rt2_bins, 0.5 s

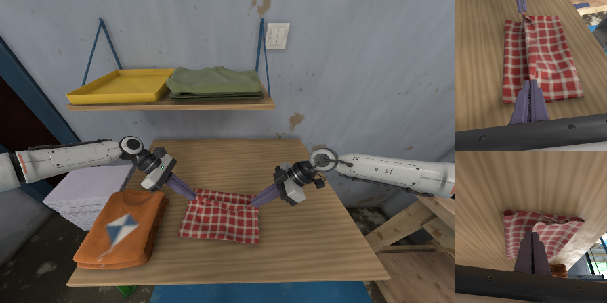R 450 -102 901, 0 60 -80, -99 12 8, 1. L 479 132 899, -14 -64 -76, -99 11 8, 2. Base. Head 0 40. Camera 156 0 1384, 76 0 -64, 0 -100 0

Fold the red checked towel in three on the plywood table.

0 138 127 120 128 135 129 253 139 126 119 128 135 127 251 128 128 128 128 128
